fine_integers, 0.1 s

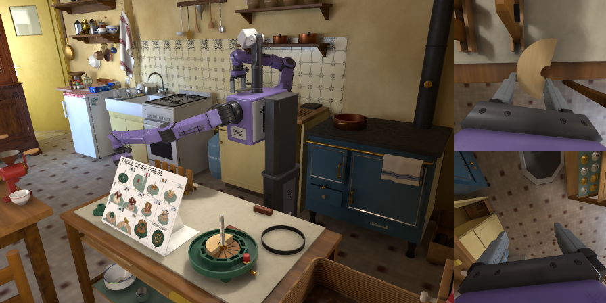R 372 -206 422, 0 0 -100, 0 100 0, 94. L 508 583 60, -29 1 -96, 11 99 -3, 56. Base. Camera -1051 1381 794, 65 -67 -35, -73 -69 -4
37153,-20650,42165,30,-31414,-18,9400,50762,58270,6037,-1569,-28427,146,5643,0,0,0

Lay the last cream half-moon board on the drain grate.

37043,-20650,42198,30,-31430,-18,9400,48201,58817,13416,-949,-28456,240,4647,-2,0,-1
